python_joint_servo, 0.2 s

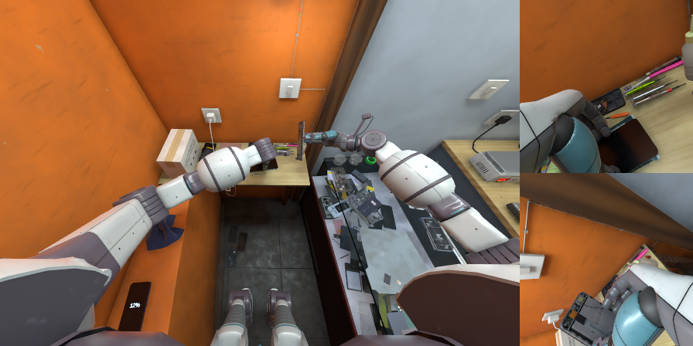R joints 29 51 -31 97 107 -43 66, 658 -192 986, 0 100 1, 71 1 -71, 52, tips 21 25 153, 30 95 154, 6 98 155. L joints 49 22 -66 93 10 -79 72, 674 -13 791, -1 -1 -100, -99 -17 1, 51, tips 21 -22 153, 30 -92 155, 6 -96 155. Torso joints 558. Camera 114 1 1525, 55 1 -83, 1 -100 0
right.servo_j([0.510, 0.889, -0.548, 1.687, 1.869, -0.755, 1.148])
right.gripper.move(0.052)
right.move_thumb(0.021, 0.025, 0.153)
right.move_index(0.030, 0.095, 0.154)
right.move_middle(0.006, 0.098, 0.155)
left.servo_j([0.848, 0.382, -1.149, 1.619, 0.168, -1.378, 1.263])
left.gripper.move(0.051)
left.move_thumb(0.021, -0.022, 0.153)
left.move_index(0.030, -0.092, 0.155)
left.move_middle(0.006, -0.096, 0.155)
torso.move(0.558)

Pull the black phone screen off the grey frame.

right.gripper.move(0.037)
right.move_thumb(0.024, 0.048, 0.148)
right.move_index(0.030, 0.084, 0.153)
right.move_middle(0.006, 0.086, 0.152)
left.gripper.move(0.067)
left.move_thumb(0.021, -0.014, 0.153)
left.move_index(0.030, -0.101, 0.155)
left.move_middle(0.006, -0.101, 0.155)
